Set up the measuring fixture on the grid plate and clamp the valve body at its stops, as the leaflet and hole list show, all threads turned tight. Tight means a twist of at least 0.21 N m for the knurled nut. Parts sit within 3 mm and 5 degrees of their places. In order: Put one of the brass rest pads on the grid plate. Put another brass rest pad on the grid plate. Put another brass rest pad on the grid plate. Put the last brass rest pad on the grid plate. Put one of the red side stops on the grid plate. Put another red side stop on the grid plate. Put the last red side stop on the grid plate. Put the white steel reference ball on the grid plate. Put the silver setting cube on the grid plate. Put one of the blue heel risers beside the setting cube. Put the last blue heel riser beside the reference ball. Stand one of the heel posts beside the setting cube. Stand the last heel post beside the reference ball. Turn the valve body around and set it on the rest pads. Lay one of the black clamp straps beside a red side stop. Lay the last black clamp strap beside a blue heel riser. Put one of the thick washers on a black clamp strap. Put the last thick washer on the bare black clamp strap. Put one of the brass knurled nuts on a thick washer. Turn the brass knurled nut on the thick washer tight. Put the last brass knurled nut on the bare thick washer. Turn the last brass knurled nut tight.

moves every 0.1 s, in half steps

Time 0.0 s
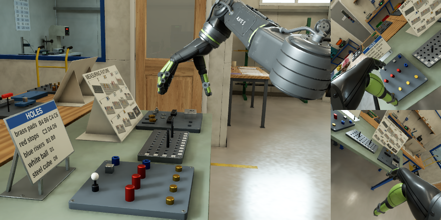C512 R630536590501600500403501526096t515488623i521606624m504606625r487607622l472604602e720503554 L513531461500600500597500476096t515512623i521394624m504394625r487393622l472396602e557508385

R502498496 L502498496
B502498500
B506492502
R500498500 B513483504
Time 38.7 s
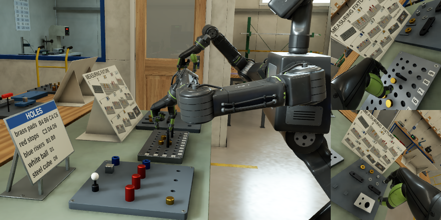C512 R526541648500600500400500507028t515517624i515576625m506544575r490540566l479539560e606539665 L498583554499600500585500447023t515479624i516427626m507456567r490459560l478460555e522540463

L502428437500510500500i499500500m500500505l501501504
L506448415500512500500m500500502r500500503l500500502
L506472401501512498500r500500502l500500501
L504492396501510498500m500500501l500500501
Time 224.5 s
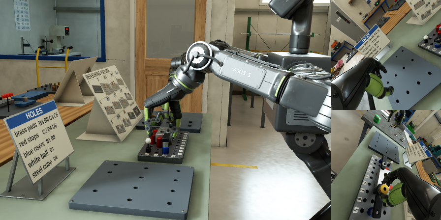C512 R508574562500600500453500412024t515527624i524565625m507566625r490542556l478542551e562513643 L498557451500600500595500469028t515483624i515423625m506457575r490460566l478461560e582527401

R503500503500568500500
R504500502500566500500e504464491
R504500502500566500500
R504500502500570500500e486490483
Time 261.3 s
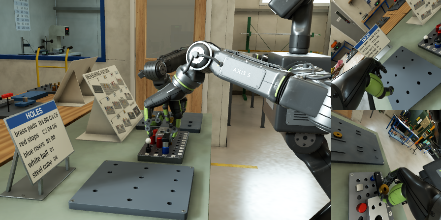C512 R508576562500600500578500562023t515527624i524565626m506566625r490540564l479539558e538514597 L498557451500600500595500469028t515483624i515423625m506457575r490460566l478461560e582527401

R504498502500576500500r500500497l501500497
R504498502499598502500t504534486i497482493m499482492r500500497l501501497e503514528
R503498503499608502500
R503498503499610502500r500500497l500500498e514506561
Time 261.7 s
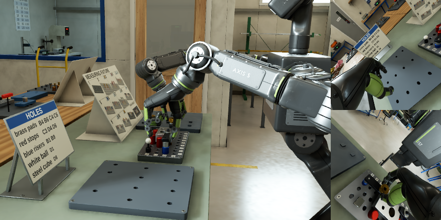C512 R508576562500600501600500495022t514528624i524565625m505565625r490540561l479540554e539517603 L498557451500600500595500469028t515483624i515423625m506457575r490460566l478461560e582528401

R504498502497610501500t505534486l500500498
R502498501497608501500r500501497l500500498e529496581
R502498501498610499500
R502496501500608500500e548482586
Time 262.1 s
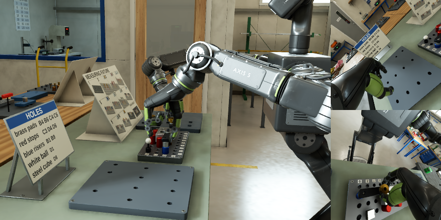C512 R508576562501600501565500424022t515528624i524565625m505565625r490541558l479540552e545516621 L499557451500600500595500469028t515483624i515423625m506457575r490460566l478461560e582528401

R501496503499598502500t504534486m501483493r500501498l500501499
R501498503499584502500
R501498503497568501500e539476544
R503498503499558502500r499502499l500501499
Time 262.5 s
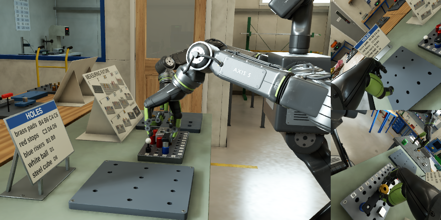C512 R508576562501600500511500401022t515528624i524565625m507566625r490542556l478541551e554512634 L499557451500600500595500469028t515483624i515423625m506457575r490460566l478461560e582528401

R503498503499554502500
R501498503499552502500
R501498503500550500500e522456506
R503498503500550500500
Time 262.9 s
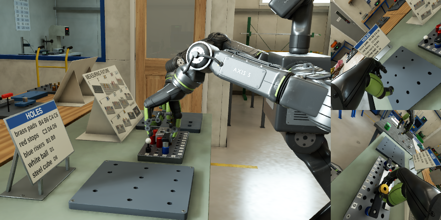C512 R508576562501600500473500404022t515528624i524565625m507566625r490543556l478542551e560505638 L498557451500600500595500469028t515483624i515423625m506457575r490460566l478461560e582527401

R503498503500552500500e519450493
R501498503500552500500e516452485
R501498503502552501500e512444475
R502498501501550503500e508434459
